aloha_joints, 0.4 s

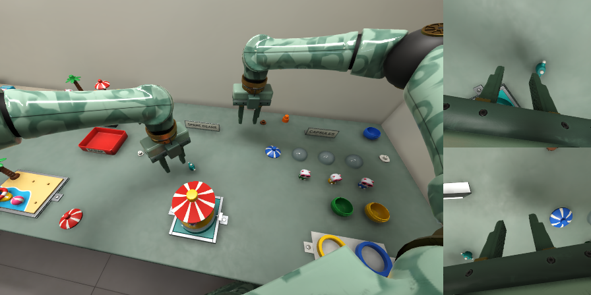R joints 110 43 -108 86 125 -92 89, 572 -264 104, 0 2 -100, -34 -94 -1, 38. L joints 107 9 -109 85 123 -86 119, 503 3 69, -2 0 -100, 33 -94 -1, 41. Torso joints 246. Base. Head -20 50. Camera 178 -27 496, 60 -22 -77, -34 -94 0
[1.866, 0.150, -1.907, 1.486, 2.147, -1.503, 2.072, 0.37, 1.919, 0.743, -1.892, 1.500, 2.181, -1.605, 1.546, 0.34, 0.246, 0.000, 0.000, 0.000, -0.349, 0.874]

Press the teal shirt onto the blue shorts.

[1.814, -0.007, -1.887, 1.278, 2.159, -1.527, 2.010, 0.37, 1.856, 0.862, -1.868, 1.303, 2.169, -1.607, 1.296, 0.34, 0.247, 0.000, 0.000, 0.000, -0.349, 0.874]
